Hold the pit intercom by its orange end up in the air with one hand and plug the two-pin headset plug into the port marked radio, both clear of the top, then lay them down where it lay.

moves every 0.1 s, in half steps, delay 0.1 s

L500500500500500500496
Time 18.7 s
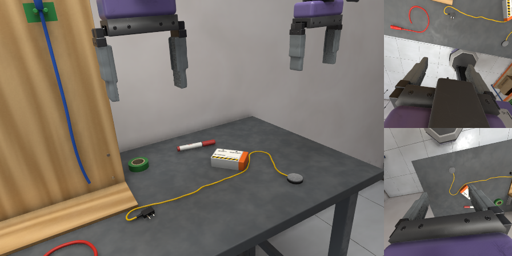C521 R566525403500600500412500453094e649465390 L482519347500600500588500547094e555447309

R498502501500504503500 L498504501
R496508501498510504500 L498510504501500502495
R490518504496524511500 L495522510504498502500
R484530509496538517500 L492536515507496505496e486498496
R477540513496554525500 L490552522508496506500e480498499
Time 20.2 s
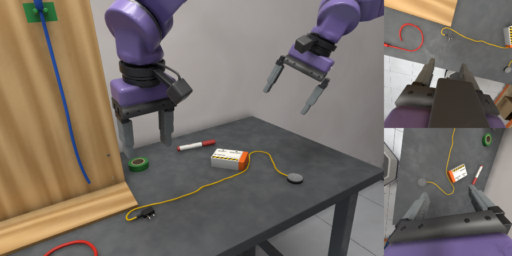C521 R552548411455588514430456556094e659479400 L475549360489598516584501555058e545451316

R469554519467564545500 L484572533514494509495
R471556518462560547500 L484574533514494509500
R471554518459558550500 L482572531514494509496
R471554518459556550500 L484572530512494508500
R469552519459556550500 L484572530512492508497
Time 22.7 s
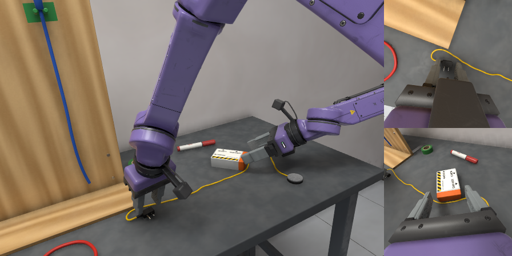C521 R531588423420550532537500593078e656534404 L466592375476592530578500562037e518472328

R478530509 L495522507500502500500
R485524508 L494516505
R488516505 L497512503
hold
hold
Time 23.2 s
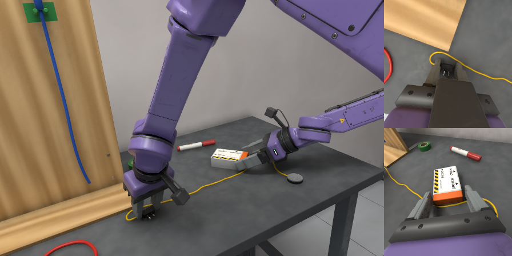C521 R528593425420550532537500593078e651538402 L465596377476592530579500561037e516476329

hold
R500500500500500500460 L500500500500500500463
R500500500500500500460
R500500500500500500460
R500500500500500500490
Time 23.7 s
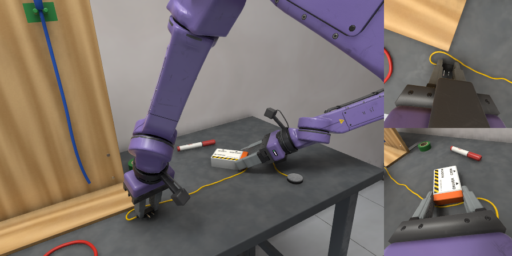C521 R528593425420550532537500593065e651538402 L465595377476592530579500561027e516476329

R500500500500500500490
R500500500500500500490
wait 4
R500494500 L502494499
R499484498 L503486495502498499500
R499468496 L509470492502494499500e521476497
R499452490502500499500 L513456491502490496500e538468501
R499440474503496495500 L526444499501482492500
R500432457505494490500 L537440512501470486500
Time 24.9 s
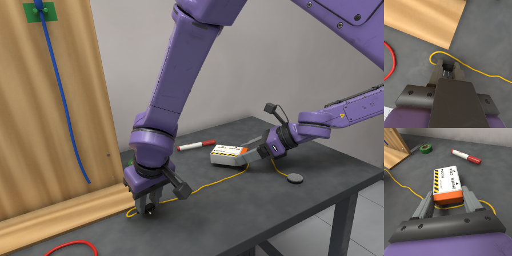C521 R527589424420551532537499593065e651535403 L467591376476592530577499564027e518473329

R498430438505490485500 L549442531501458480500
R498432422507488481500 L558446545503450476500
R496434410508486479500 L563448556503444473500e582500524
R496436405510484478500 L564450561502442472500e560498511
R494436402509484476500 L564452558502442472500e540492503
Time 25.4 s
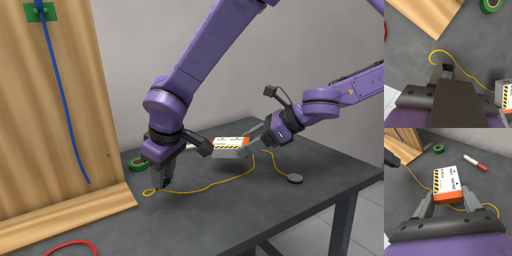C521 R527575411424558529530491595065e649521406 L477579383482595525552488584027e537470334

R495436403509484476500e462426493 L562454555503444473500e527490497
R496440410507486478500 L557460546503452479500e517486493
R497448420507488481500 L549468534503464482500e511486491
R497458439507490486500 L536478519501478489500e504486489
R497470457505492490500 L522486510502488493500e499488490
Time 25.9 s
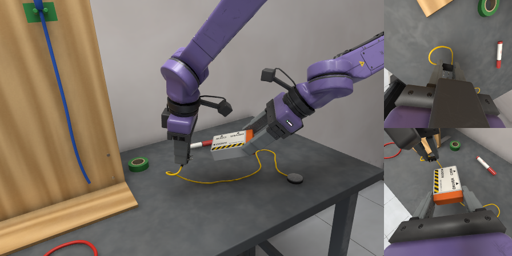C521 R526563393431568526518482597065e642506405 L489571393489597522519481596027e543468334

R499484477 Le496492493
L506498500
R500498497
hold
hold
hold
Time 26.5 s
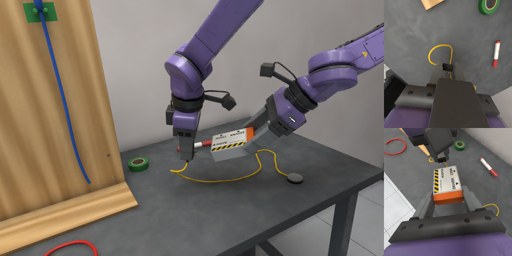C521 R526561388433570525515480597065e639502404 L491570394490597522515480597027e543466333

Le489496494
Le470488484
Le452482476
Le440482471
Le438486469
Le438490469
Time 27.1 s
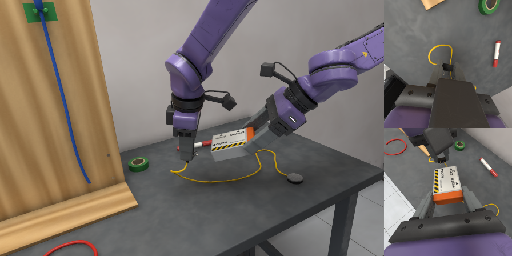C521 R526561388433570525515480597065e639502404 L491570393490597522515480597027e537464330

Le440494468
Le440496468
L503498500501500502500e451498474
L510496499501500504500e480494483
L521494497501498507500e514488495
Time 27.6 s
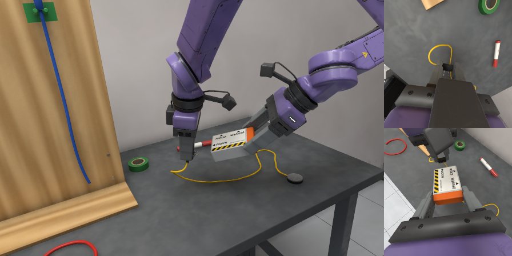C521 R526561388433570525515480597065e639502404 L491570394490597522515480597027e525463323

L534492494501496510500e545482503
L540490491501496513500e561478505
L537490491501496513500e555480502
L530492492
L523494493
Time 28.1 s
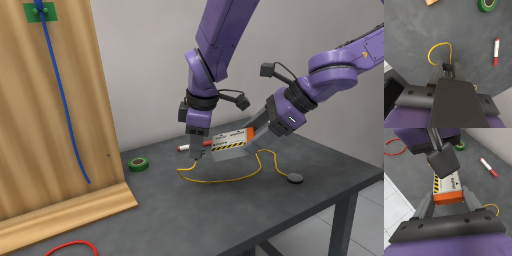C521 R526561389433570525515480597065e639502404 L497568393483596522514480597027e532459323

L519494494
R500498500 L520494496
L520494496500500497500
L520494496
L516496497
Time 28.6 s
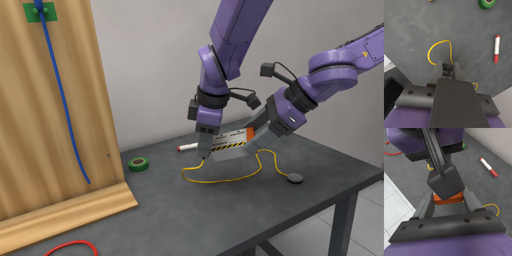C521 R526561388433570525515480597065e639502404 L501567391481596522514480597027e536457323

L510498499
L506498500499500498500
L500500500500500500500
L497500500
L497500500
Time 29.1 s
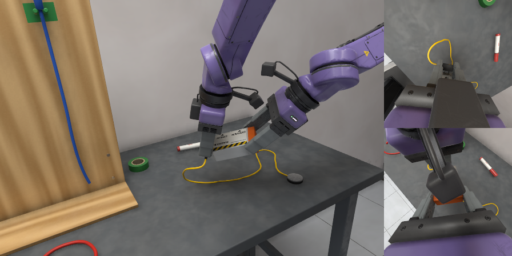C521 R527560388433570524514480597065e640502404 L502567391481596522514480597027e537457322

L497500500500500500500
L500498500
hold
hold
L502500499500500500515
hold
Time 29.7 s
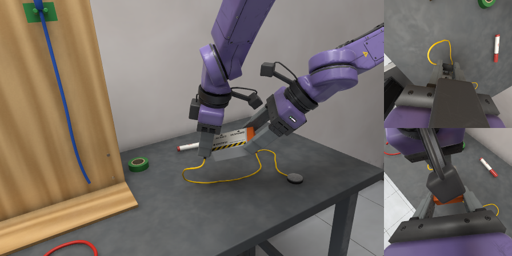C521 R526561388433570525514480597065e639502404 L501567391481596522514480597027e536457322

L502500499
hold
R500498500503500500500 L500500500497500500500
R500498500510500499500 L497498500495502497500
R500496500520496498500 L496498501488504492500
R499496498531492496500 L493500501481508487500
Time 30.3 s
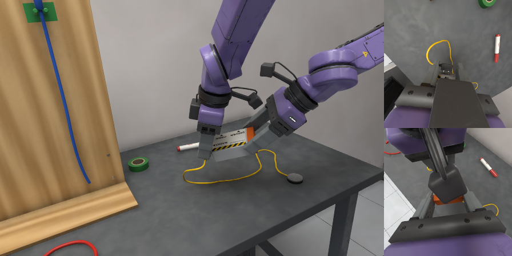C521 R526561388433570525514479597065e639502404 L501567391481596521514481597042e536458323

R497496497540488491500 L494502502474508483500
R499498496545488490500 L494504502471510483500
R499496496547486490500 L496506501470510481500
R499496496549486492500 L497506500467508481500
R499496496550486490500 L502508499467508481500
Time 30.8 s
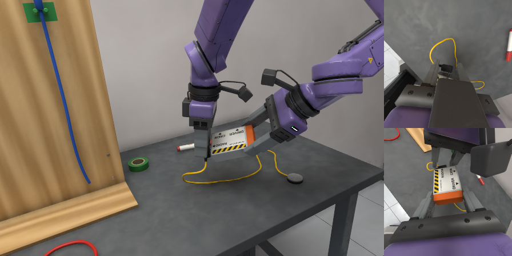C521 R526560388434565539506453588065e633495400 L500567392492600506519496598042e528463325

R499498496550488490500 L503508500467506481500
R499498496549488489500 L502508499469506482500
R499498496547486490500 L502508499469504482500
R499496496547486490500 L502508496467504481484
R502498496547486490500 L505510496467502481500
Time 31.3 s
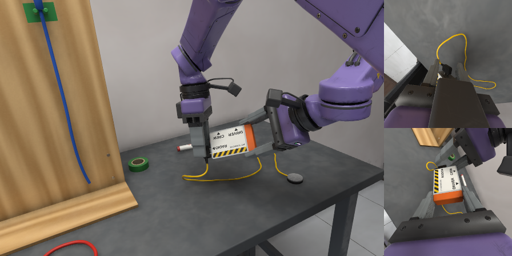C521 R525560387434553553494426567065e624488394 L500569392506598483524515596042e522474332

R502498496546488492500 L503508495469502482500
R500498497539490493500 L502508496474500486500
R500498497527494495500 L502504496481500490500
R500498497516496497500
L502500499
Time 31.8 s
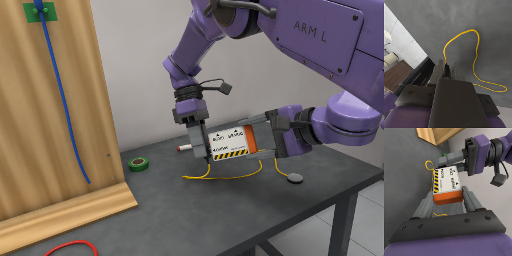C521 R525560387432540561484410541065e617483386 L501571391517592463527531591026e519489338

hold
hold
L500500500500500500474
hold
hold
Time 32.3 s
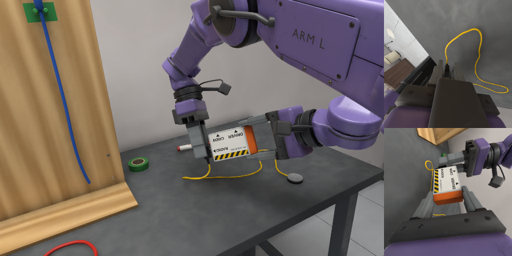C521 R525560387432539562483409538065e616482385 L501571391517591462528533590012e519491339

hold
hold
R500498500
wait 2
L503498500
L506498498501502502500
L513496497
L519494494
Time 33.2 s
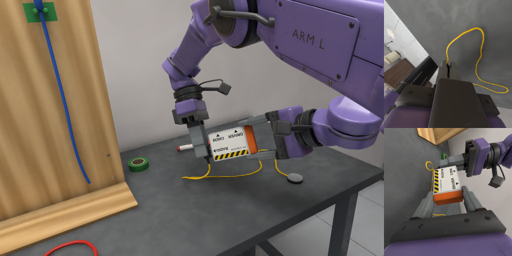C521 R525560387432539562483409538065e616482385 L501571391517591462528533590009e519491339

L524492494
L527492495
L527492495
L524494497
hold
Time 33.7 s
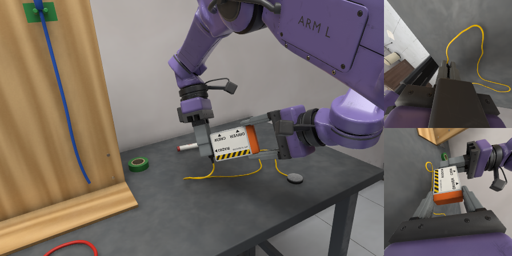C521 R526559386432539562483409539065e617482385 L504570390515591462528533590009e521487338

L517494498500500497500
hold
hold
L514498498
L511500501
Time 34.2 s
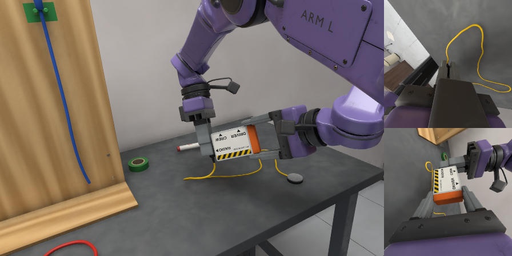C521 R527559386432539562483409538065e617481385 L504569390513592463528533590009e522485338

L503502503498498494500
L494504502
L490504504
L487504503
hold
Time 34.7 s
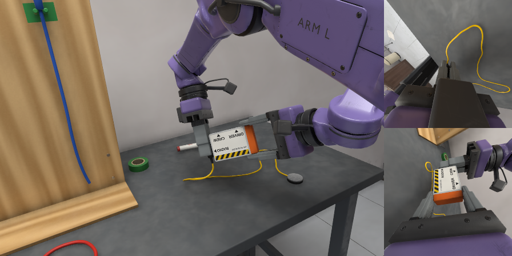C521 R525560387432540562482409539065e617482385 L503570391515591462528533590009e521488338

hold
hold
hold
L502498499
L503498497500500500527
hold
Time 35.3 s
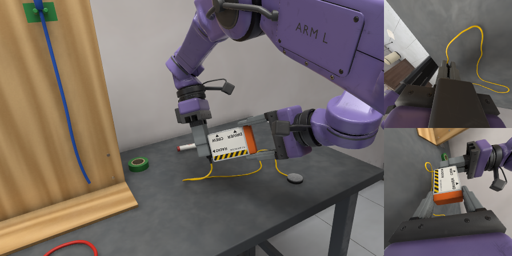C521 R525560387432539562482409539065e616483385 L502570391516591462528533590009e520489339

hold
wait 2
L498494501
R500500500 L494488505
R502504506495502504500 L487476509
R502510514488504508500 L477466513
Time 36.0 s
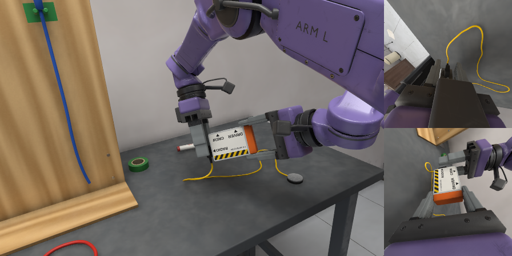C521 R525560387432539562483409538065e616482385 L502569391516591462528533590036e520489338

R502520530477508513500 L461456510
R504530544466510519500 L450450507
R505540560453514525500 L439452498
R507546568444516530500 L437456492
R507550574438516533500 L447466488
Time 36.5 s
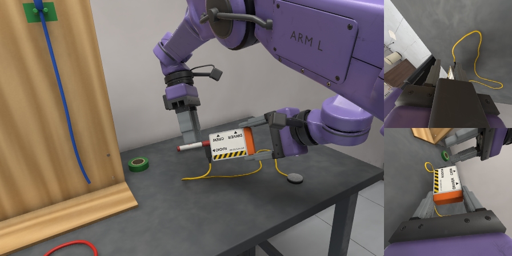C521 R526564393431543558494416554065e622489392 L495561393516591462528533590036e518492338

R507550574438516533500 L461476492
R506550577438518533500 L479486494
R506550577440518534500
R506550577440518534500 L499498498
R505550575440518534500
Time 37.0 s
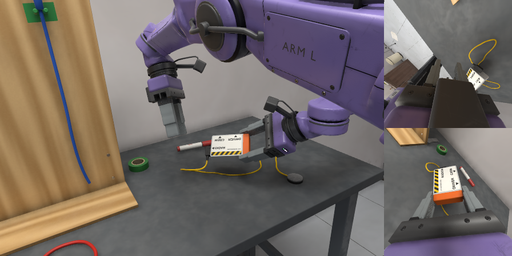C521 R526575408427551546518449584065e637507404 L487556391516591462528533590036e515495338

R505550573441518533500
R504550565446516529500
R505552551457512524500
R505550539469508516500
R503546521482506510500
